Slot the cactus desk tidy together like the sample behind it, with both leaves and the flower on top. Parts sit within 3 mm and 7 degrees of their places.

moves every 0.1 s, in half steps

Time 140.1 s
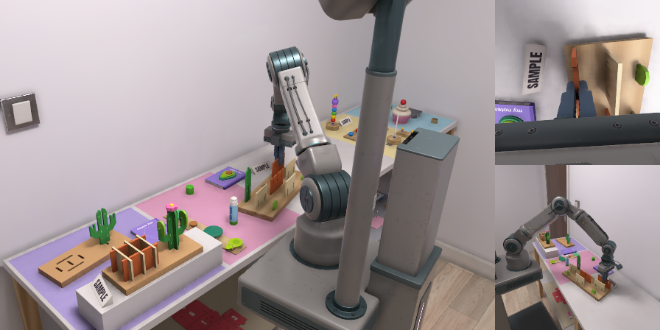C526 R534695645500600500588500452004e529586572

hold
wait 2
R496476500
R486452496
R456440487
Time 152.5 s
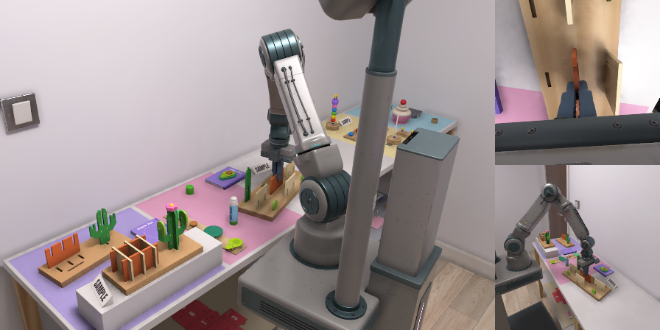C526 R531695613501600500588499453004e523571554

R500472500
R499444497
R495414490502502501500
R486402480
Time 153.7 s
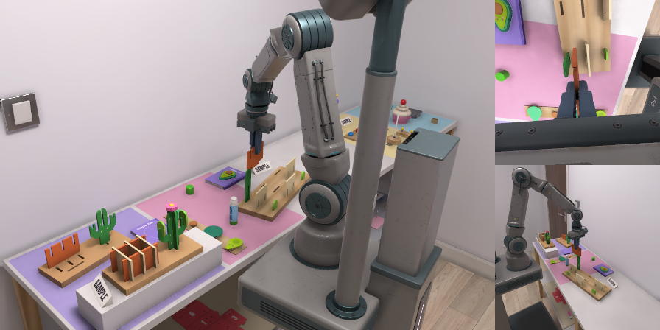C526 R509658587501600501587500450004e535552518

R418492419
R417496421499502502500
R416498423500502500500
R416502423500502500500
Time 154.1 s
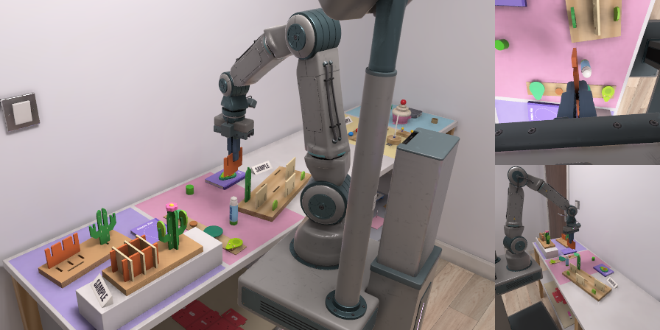C526 R494657573500600500586500449004e537551512

R413506423
R413508423499502502500
R414510426
R413512428499502502500
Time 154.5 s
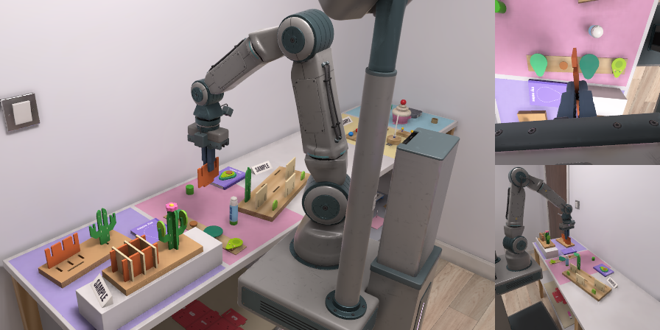C526 R475659556501600500585500448004e532552510

R411514431e449512483
R409514430500502500500
R409514430
R410516433499504502500
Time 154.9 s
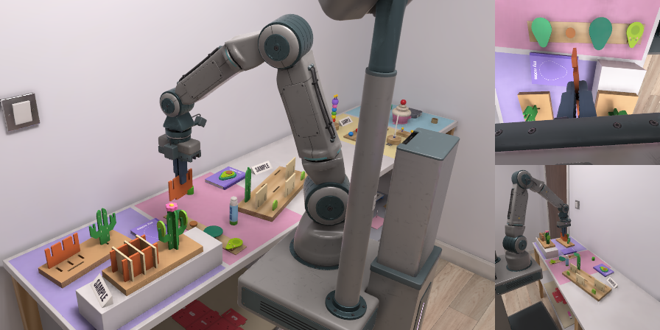C526 R458661544501600500585500447004e521555506

R409518435
R409520435
R409520435
R408522436502502501500
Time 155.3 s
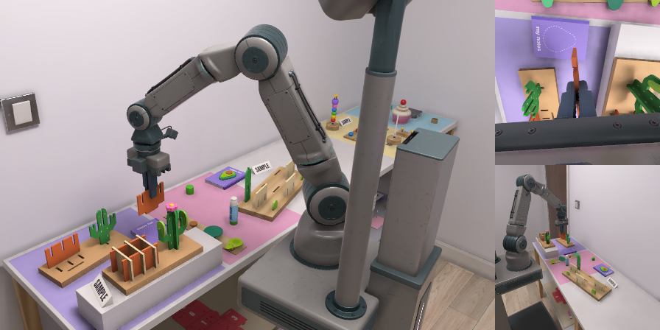C526 R438665528500600500584500445004e508561502

R407524438
R407526441499502502500
R406528442499502502500
R406530447
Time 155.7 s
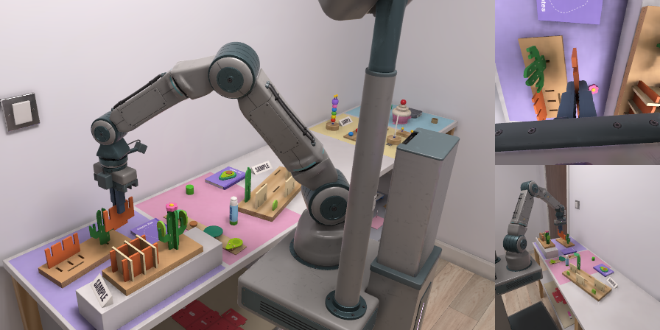C526 R418671516500600500583500444004e494570498

R406536447500502500500
R408542451
R414554457499502502500
R426564464499502502500
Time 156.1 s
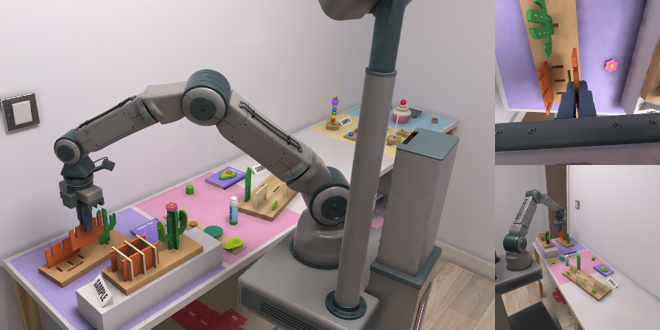C526 R400679506500600501582500443004e479585494

R451564477
R476556490501502503500
R494532499
R499512502
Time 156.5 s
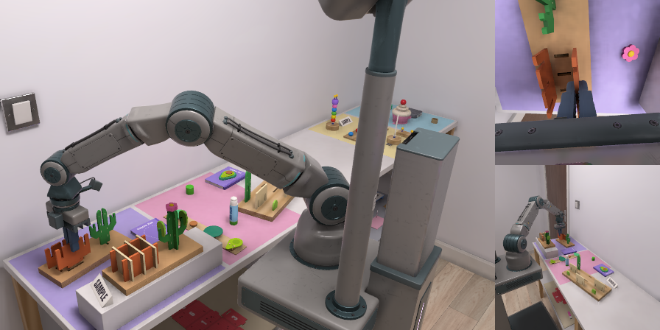C526 R393690503499600501581501442004e472594492

hold
hold
R502506501
R502510501
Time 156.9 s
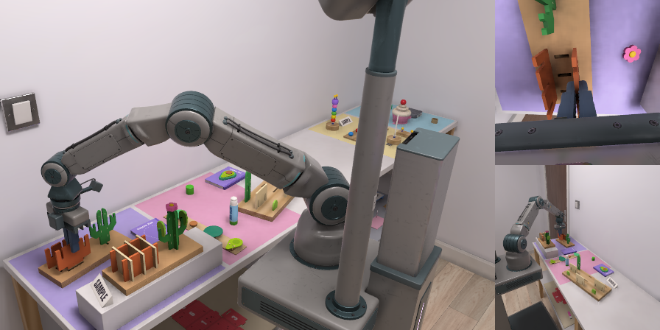C526 R393691503499600501581501442004e472594492

R500512500
R499510502
R500512500
R502512501
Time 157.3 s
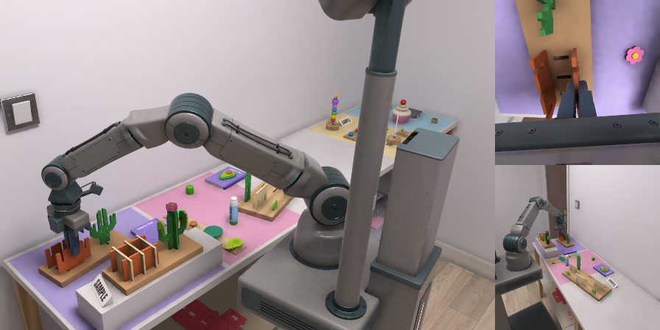C526 R393694503499600501581501442004e472596493

R500510500
R500506500
hold
hold
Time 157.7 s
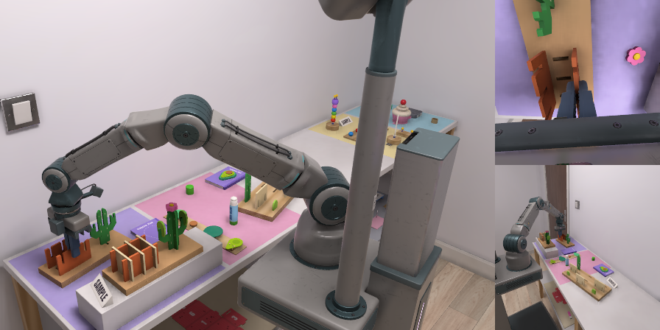C526 R393695503499600501581501442004e471596492

R500502500500500500510
hold
hold
hold
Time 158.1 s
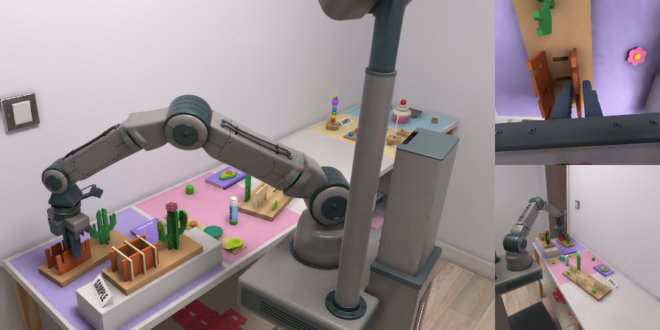C526 R393695503499600501581501442014e471597492

hold
hold
hold
hold
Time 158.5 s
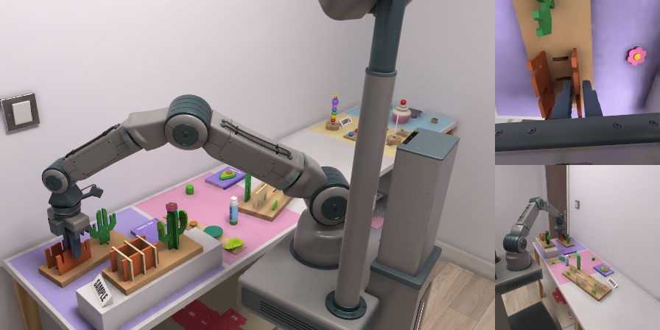C526 R393695503499600501581501442014e471596492

hold
R502474501
R504450505500500500508
R529436522500498500500
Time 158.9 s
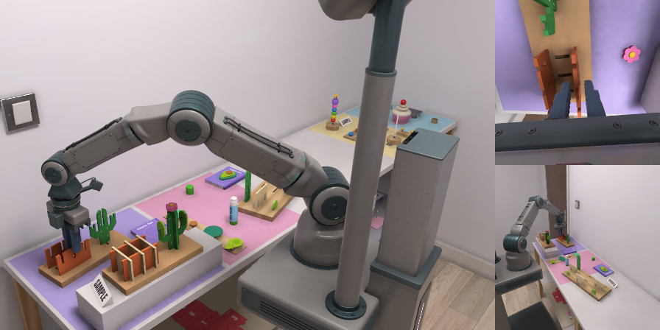C526 R393690503499600501581501442019e473594493

R554444542
R573454561498498499500
R580468568498498499500
R585478568501496498500
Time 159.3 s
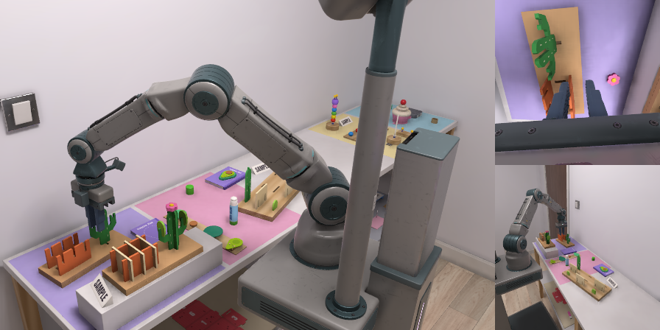C526 R408680516499600500582501443022e482581497

R586482569
R586482569500498500500
R585484571498498499500
R586484569
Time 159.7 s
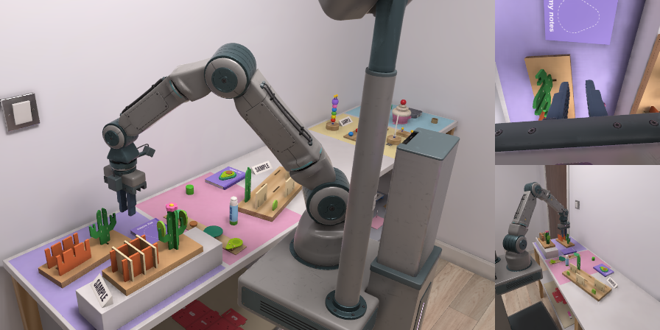C526 R426677530499600500584500445022e493570503

R586486569501496498500
R585486571
R585486571
R585488568500498500500
